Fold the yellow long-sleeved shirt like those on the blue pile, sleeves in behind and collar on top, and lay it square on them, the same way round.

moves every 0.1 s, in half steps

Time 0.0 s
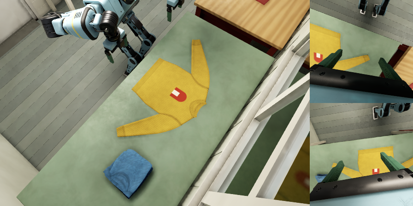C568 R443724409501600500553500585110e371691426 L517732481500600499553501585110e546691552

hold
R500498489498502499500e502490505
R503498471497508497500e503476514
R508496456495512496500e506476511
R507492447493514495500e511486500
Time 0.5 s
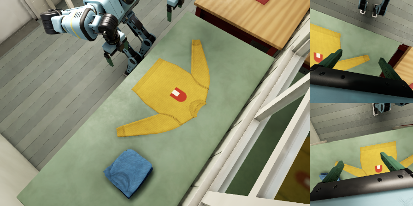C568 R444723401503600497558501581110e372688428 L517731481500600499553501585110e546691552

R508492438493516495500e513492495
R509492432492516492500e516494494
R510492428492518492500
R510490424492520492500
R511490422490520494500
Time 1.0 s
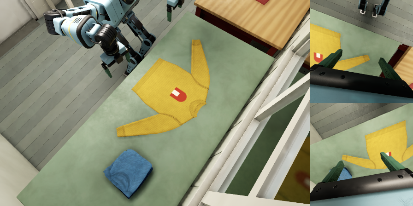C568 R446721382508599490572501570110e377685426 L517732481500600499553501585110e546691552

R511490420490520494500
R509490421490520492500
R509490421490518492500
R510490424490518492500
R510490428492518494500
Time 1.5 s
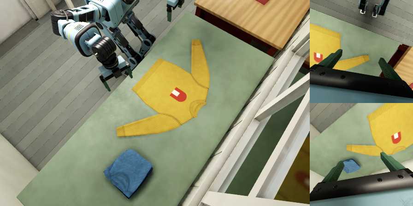C568 R448718360512597480583501555110e386683423 L517732481500600499553501585110e546691552

R509492432492518494500
R509492437492516492500
R506494444493514495500
R505494452493512495500
R504496469495508496500
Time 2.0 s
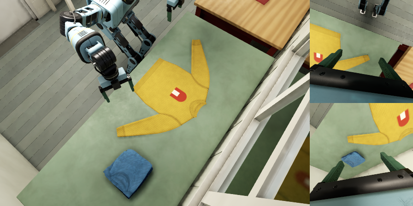C568 R450716346513595473590500544110e397682419 L517732481500600499553501585110e546691552

R503498488
hold
R500500500
hold
B501499500
B502496499
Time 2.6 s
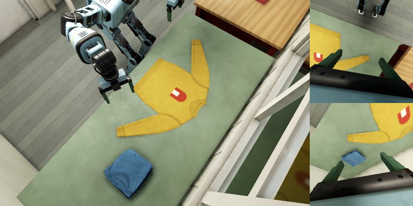C568 R450716344513595472590500543110e398682419 L517731481500600499553501585110e546691552

B504492499
B506488499
B507484498
B509481497
B511478496
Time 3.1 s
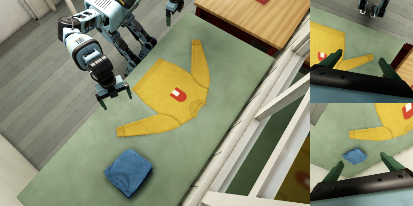C568 R447716335513595472591500542110e396682411 L516731472500600499553501585110e545691543

B512474496
B513471496
B515469496
B516467496
B517466495
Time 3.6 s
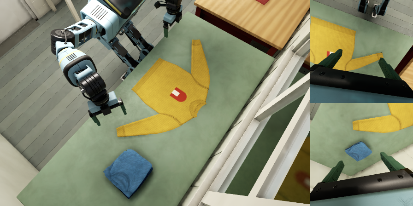C568 R442716316513595472591500541110e392682394 L512732452500600499555501584110e543691524

R500500500 B517464495
B518463495
B518462495
B518462494
B518463494
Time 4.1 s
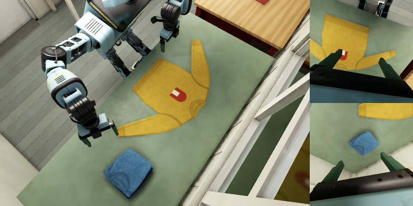C568 R434716293512595472592500539110e386682372 L508732427500600499556501583110e540691499

B518463495
B517464495
B516466495
B515468495
B515470496
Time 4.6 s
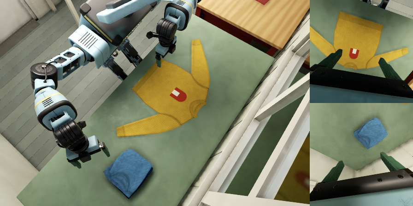C568 R427716272512595471593500537110e380682352 L503732405500600500558501582110e536691475

B514472496
B512475497
B510479497
B508482497
B507486498
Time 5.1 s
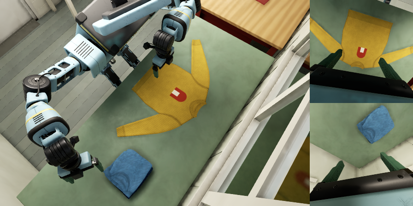C568 R422716259511595471593500536110e376682338 L500732390500600500559501581110e534691460

B505489499
B503493499
hold
hold
hold
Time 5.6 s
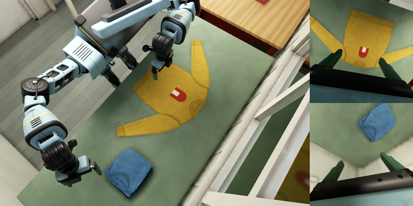C568 R421716256511595471593500536110e375682335 L499731388500600499559501581110e533691456

hold
hold
hold
hold
L511508500500492500497
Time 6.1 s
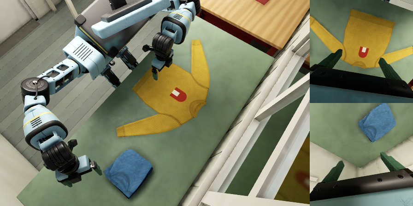C568 R421716256511595471593500536110e375682335 L499732388500600499559501581110e533691456

L522516500500484500493
L528522501500480500500
L532524500500478500495
L534526501500476500500
L537528500500474500494
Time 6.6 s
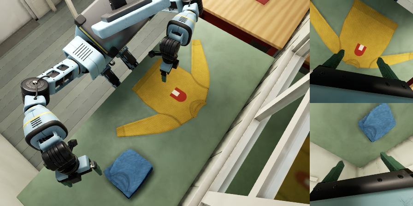C568 R421716256511595471593500536110e375682335 L508738388500600500540501591093e536694458

L541528500500472500500
L543532501500470500494
L543534501500470500500
L546534499500468500493
L548534500500466500500
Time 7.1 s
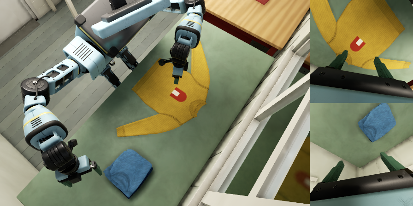C568 R421716256511595471593500536110e375682335 L520747387499600500512500599079e541699462

L549536501501464498493
L549536501501464498500e511512511
L549538501500466500494e511512511
L550538499500466500500
L552538500500464500493
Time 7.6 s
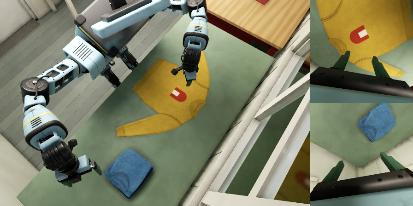C568 R421716256511595471593500536110e375682335 L534758388500600500478500598060e544703464

L549538501498464499500
L548536500498466499494
L548534500501466498500
L548536500500466500494
L545534501500468500500
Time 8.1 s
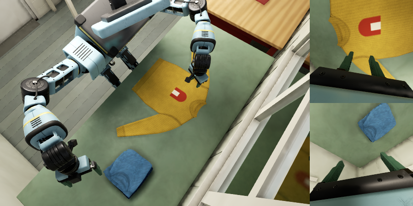C568 R421716256511595471593500536110e375682335 L547768388500600500447500585047e546709465

L543532501500470500495
L539530499501472498500
L537528500501474498496
L535526499500476500500
L532524500500478500497
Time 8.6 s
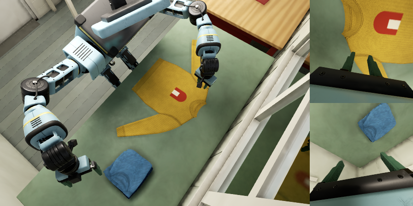C568 R421716256511595471593500536110e375682335 L558775388500600500427500569035e547714464

L528522501500480500500
L523518501498482499500
L515510500
hold
hold
hold
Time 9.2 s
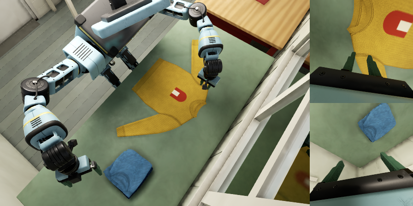C568 R421716256511595471593500536110e375682335 L562779388500600500421500561035e547716463

hold
R496502498
R488506497501500498500
R481510494
R474516494502500496500
R471522492500498496500
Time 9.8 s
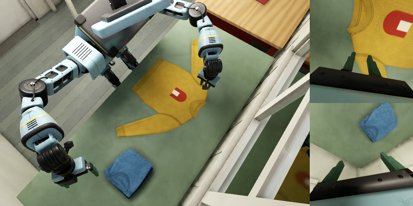C568 R417719255513595472593498536110e372684334 L562779388500600500421500561035e547716463

R465528490500498494500
R463534491503498493500
R463542491503496493500e466534499
R466550493503494493500e466538499
R470560494504492491500e466550494
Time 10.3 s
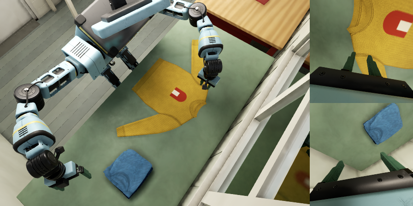C568 R407730253521594475591490540110e362694334 L562779388500600500421500561035e547716463

R477568497505490489500e466558493
R489574500503488488500e468564493
R504580502504486486500
R520584504504482486500
R539586510502478486500e492580488
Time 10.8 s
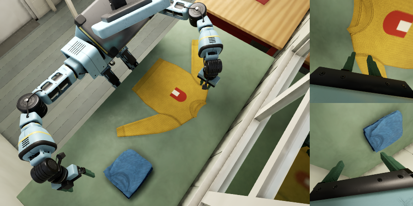C568 R409752253536592482582478552110e355712332 L562779388500600500421500561035e547717463

R558586516502476486500e501588487
R582582521501472483500
R604574526499468482500e528582484
R624564536497464481500e543580481
R642546544492462482500e556574480
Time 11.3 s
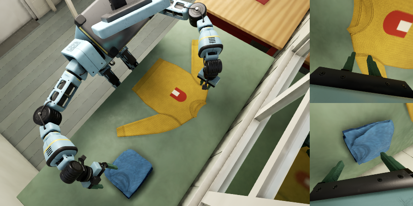C568 R437773261554584495558467574110e361735327 L562779388500600500421500561035e547717463

R653534555491460481500e567566480
R662520565490456483500e577554482
R666508580487454484500e588544480
R662496591486452486500e591532484
R653490602487450490500e598516484
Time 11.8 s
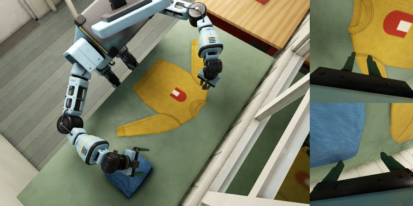C568 R482776282564576513515471595110e383750322 L562779388500600500421500561035e547716463

R639488609488450497500e598502489
R618490612486450503500e596490492
R597494610486450507500e590480496
R577496606485452509500e585472498
R559496594484456513500e575468503
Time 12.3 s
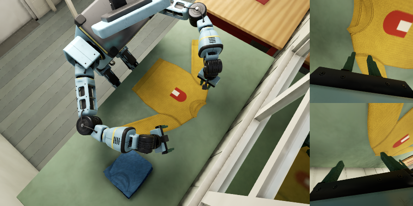C568 R510773312549582529471484594110e409746320 L562779388500600500421500561035e547716463

R547496585483458515500e571462506
R536496575482462517500e566460508
R527494565480464516500e559456509
R520492556480466516500e556454512
R515492547480470516500e550454514
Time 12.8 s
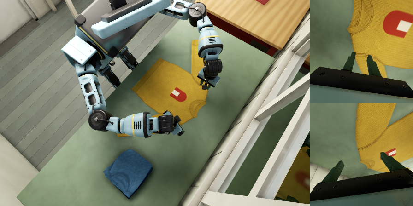C568 R518771331525593526441493581110e427735322 L562778388500600500421500561035e547716463

R510492539479474515500e546454515
R506492528479476515500e537456515
R503488523479478513500e534456516
R501488518482482512500e528460516
R499490513484484513500e528468516
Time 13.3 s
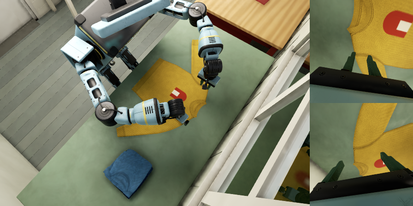C568 R520769338508599511426499568110e437723326 L562778388500600499421500561035e547716463

R499490508485486511500e524474514 Le499498497
R498490504488490508500e519474512
R499488502489492506500e513472510
R497496503491494505500e512482507
R499496502494496504500
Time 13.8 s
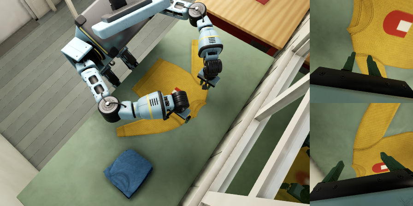C568 R519766339501600501421500561110e442716330 L562778388500600500421500561035e547716463

R500496500
R500500500499498502500
R500500500
R500500500500500500500
hold
R500502500500500500493
R504510502 L500506500
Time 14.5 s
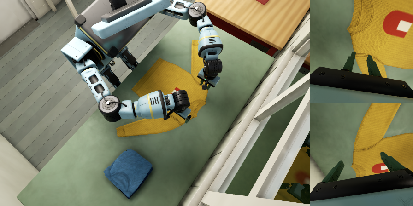C568 R519766338500600500420500560110e442715330 L562779388500600500421500561035e547716463

R506520502500500500482 L502512501
R507528503 L503516503
R510534502500500500487 L503518503
R512538503 L502520501
R512540503500500500487 L504522502502498501500
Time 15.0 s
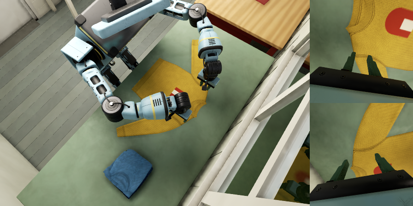C568 R522774339500600500420500560079e445720331 L562783388500600500421500561035e547718464

R511542505 L503524503
R512544503501502498487e513516505 L503524503
R512542503 L503522503
R511540505500500500489 L503522503
R511538505 L504520502
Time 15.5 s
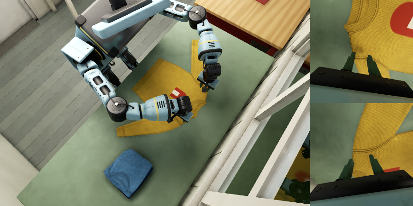C568 R524785340500600500421500561047e448725333 L563789389500600500420499560035e547722463

R510536502500500500493 L504518502
R508530501 L501514503
R506524502 L501512503
R503514503 L502508501
R502504501
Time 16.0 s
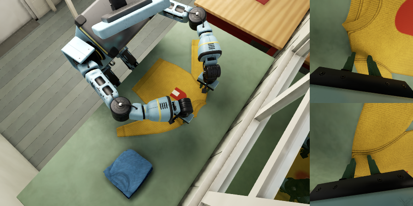C568 R527793341500600500421500561035e450729334 L564793390500600500420499560035e548724463

hold
L498500499
hold
R500502500 L500502500
R500504500 L500506500
R500506500 L500508500
R500506500 L500506500
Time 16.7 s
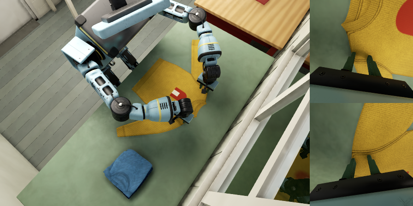C568 R527794341500600500421500561035e450730334 L564794389500600500420499560035e547724463

R500508500 L500506500
R500508500 L500506500
R500506500 L500508500
R500508500 L500508500
L500508500
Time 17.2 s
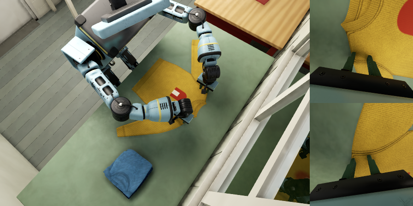C568 R527795341500600500421500561035e450730335 L564795389500600500420500560035e547725463

R500508500500500500500
hold
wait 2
R500508500500500500494 L500508500500500500494
hold
hold
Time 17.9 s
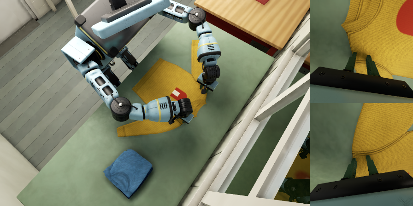C568 R527795341500600500421500561029e450730334 L564795389500600500420500560030e548725463

hold
R501508498500500500494 L500508500500500500493
hold
L502508501
hold
R501508498500500500493 L502508501503500499494
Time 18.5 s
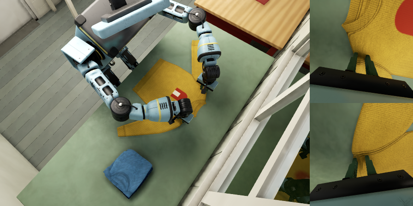C568 R527795341500600500421500561024e450730334 L564795389500600500420500560024e548725463

hold
hold
hold
R500508500500500500494 L502508501500500500493
hold
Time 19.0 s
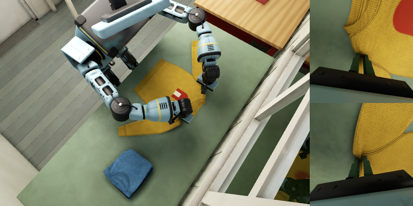C568 R527795341501600500421500561012e450730334 L564795389500600500420500560013e547725463

hold
hold
R501508498499500502496 L500508500500500500496
hold
R499508497500500500500
hold
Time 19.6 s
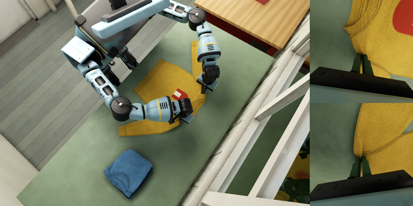C568 R527795341500600500421500561007e450730334 L564795389500600500420500560008e548725463

hold
hold
hold
hold
hold
hold
hold
hold
hold
hold
R501510498
hold
R499508497
hold
hold
hold
hold
hold
hold
hold
hold
hold
hold
hold
hold
R501510498
hold
R499508497
hold
hold
hold
hold
hold
hold
hold
hold
hold
hold
R501510498
hold
R499508497
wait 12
R501510498
hold
hold
hold
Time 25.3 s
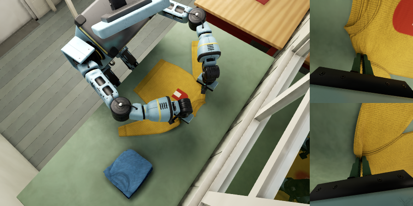C568 R527795341501600500421500561007e450730334 L564795389501600500420501560008e548725463

R498496499 L499496502
R497484501 L497482501
R497470503 L496470500502500501495
R495462507500500500495 L493462501
R495458507 L491458505
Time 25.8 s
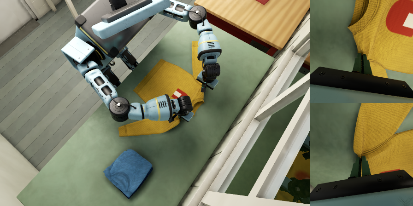C568 R526789342500600500421500561005e449728334 L563789390500600501420500560004e548722464

R494456508499500502500 L493456506
R492454508e496472498 L491456507
R490454509e493468497 L489452506499500502500
R485452511 L485450509
R482450512 L484450513
